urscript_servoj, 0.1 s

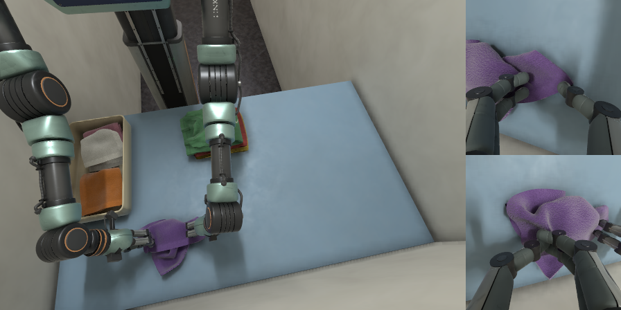R joints 42 -11 35 14 -74 -104, 601 -34 56, 0 38 -92, -30 88 36, 0, tips 0 0 143, 12 0 143, -12 9 147. L joints 33 -3 46 16 -79 -89, 579 132 27, 1 -32 -95, -3 95 -32, 38, tips 0 28 145, 12 -27 147, -12 -27 147. Torso joints 800. Base. Camera 648 221 760, -40 4 -92, 9 100 0
servoj([0.7259, -0.1928, 0.6046, 0.2524, -1.2916, -1.8111]) # right
rq_move(255) # right
set_thumb([0.000, 0.000, 0.143]) # right
set_index([0.012, 0.000, 0.143]) # right
set_middle([-0.012, 0.009, 0.147]) # right
servoj([0.5759, -0.0561, 0.8100, 0.2806, -1.3722, -1.5589]) # left
rq_move(179) # left
set_thumb([0.000, 0.028, 0.145]) # left
set_index([0.012, -0.027, 0.147]) # left
set_middle([-0.012, -0.027, 0.147]) # left
set_torso([0.800])
set_base([0.000, 0.000, 0.0000])

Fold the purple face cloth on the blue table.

servoj([0.7275, -0.1928, 0.6021, 0.2529, -1.2906, -1.8113]) # right
rq_move(254) # right
set_thumb([0.000, 0.023, 0.127]) # right
set_index([0.012, -0.013, 0.135]) # right
set_middle([-0.012, -0.017, 0.133]) # right
servoj([0.5822, -0.0486, 0.7906, 0.2993, -1.3634, -1.5599]) # left
rq_move(218) # left
set_thumb([0.000, 0.012, 0.140]) # left
set_index([0.012, -0.014, 0.143]) # left
set_middle([-0.012, -0.015, 0.143]) # left
set_base([0.000, 0.000, -0.0007])
